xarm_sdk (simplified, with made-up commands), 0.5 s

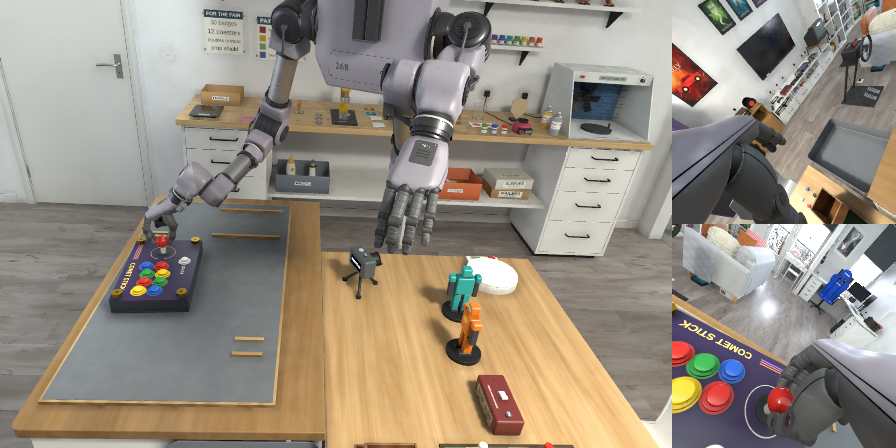R 332 -476 977, 1 1 -100, 32 -95 -1, 28, tips 15 25 124, 22 69 125, 5 69 125, -12 41 59, -27 39 53. L 589 256 1362, 0 0 -100, -100 0 0, 96, tips 15 12 123, 26 -105 124, 5 -106 125, -16 -106 122, -40 -102 103. Base. Camera 1241 411 1723, -81 -32 -48, -40 91 7
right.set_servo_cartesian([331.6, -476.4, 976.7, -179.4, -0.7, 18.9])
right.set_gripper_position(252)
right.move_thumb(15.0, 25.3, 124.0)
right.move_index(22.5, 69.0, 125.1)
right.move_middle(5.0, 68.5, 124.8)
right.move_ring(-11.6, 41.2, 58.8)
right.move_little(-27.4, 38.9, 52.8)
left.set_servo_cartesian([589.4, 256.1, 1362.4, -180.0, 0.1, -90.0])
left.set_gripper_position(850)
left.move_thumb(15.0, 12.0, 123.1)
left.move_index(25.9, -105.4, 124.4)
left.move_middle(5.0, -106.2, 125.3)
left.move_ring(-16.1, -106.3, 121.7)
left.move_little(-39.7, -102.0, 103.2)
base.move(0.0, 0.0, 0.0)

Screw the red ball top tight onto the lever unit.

right.set_servo_cartesian([332.1, -478.0, 977.6, -179.8, 0.1, -44.4])
right.set_gripper_position(120)
right.move_thumb(16.0, 31.3, 122.7)
right.move_index(22.4, 64.8, 124.3)
right.move_middle(5.0, 66.3, 124.2)
right.move_ring(-11.4, 40.7, 59.6)
right.move_little(-27.2, 38.5, 53.4)
left.set_servo_cartesian([589.4, 255.6, 1362.3, -180.0, 0.0, -90.0])
